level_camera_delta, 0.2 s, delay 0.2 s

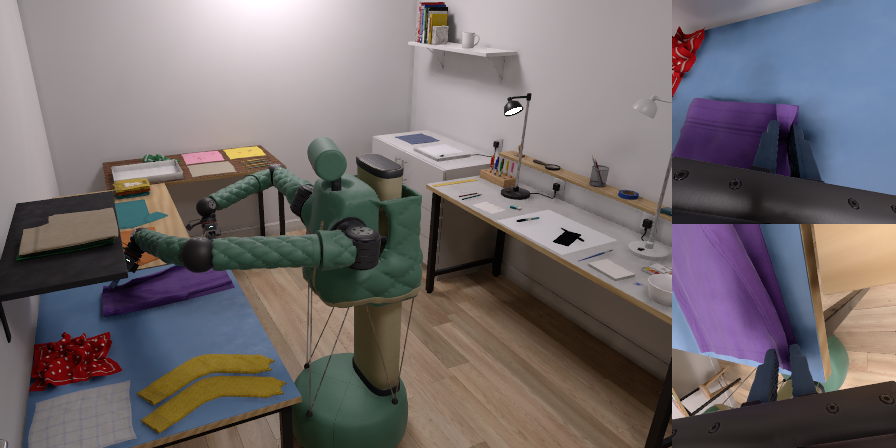R -534 1037 2077, 18 82 -55, -33 58 75, 15. L -860 1034 1798, -44 68 -59, -36 47 80, 14. Base. Camera 1065, 0 40 92, 100 0 0

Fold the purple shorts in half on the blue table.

R497491507500499500518 L498493507500500500516 B500500500
